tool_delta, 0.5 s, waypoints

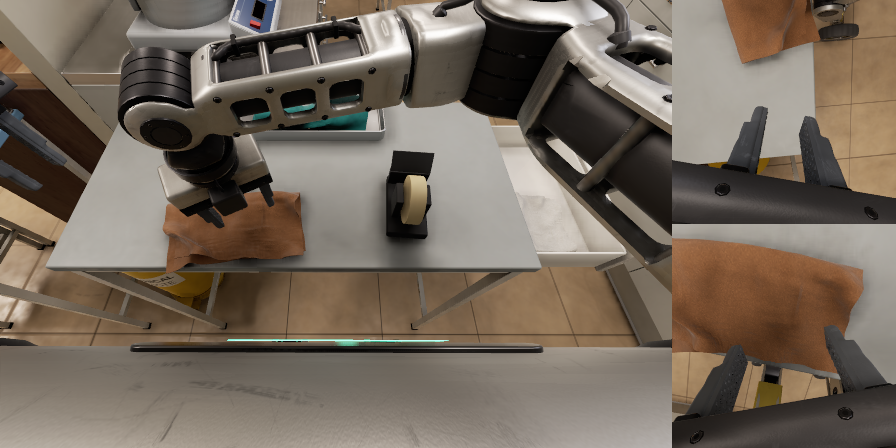R -140 362 219, -1 99 12, 89 -4 45, 70. L -365 272 222, 18 98 -7, -30 -1 -95, 30. Base. Head 0 62. Camera 1250, 0 88 47, 100 0 0

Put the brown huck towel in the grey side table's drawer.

R520478522502490532500 L484511477507504490500 E501499
